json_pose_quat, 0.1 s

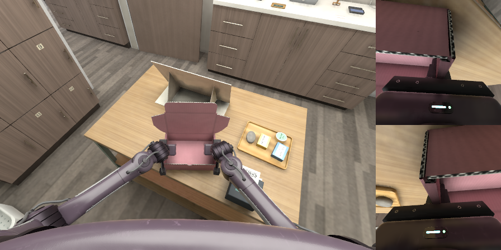R 513 -115 820, 52 0 -86, 0 100 0, 9. L 507 120 821, 53 0 -85, -1 100 0, 9. Base. Camera 119 2 1563, 58 2 -81, 3 -100 0
{"right": {"position": [0.513, -0.115, 0.820], "rotation": [0.269, -0.002, 0.963, 0.000], "gripper": 0.009}, "left": {"position": [0.507, 0.120, 0.821], "rotation": [0.276, -0.007, 0.961, 0.000], "gripper": 0.009}, "base": [0.000, 0.000, 0.000]}

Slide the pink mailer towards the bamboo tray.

{"right": {"position": [0.513, -0.116, 0.821], "rotation": [0.278, -0.003, 0.961, 0.001], "gripper": 0.036}, "left": {"position": [0.508, 0.120, 0.814], "rotation": [0.284, -0.007, 0.959, 0.001], "gripper": 0.000}, "base": [0.000, 0.000, 0.001]}
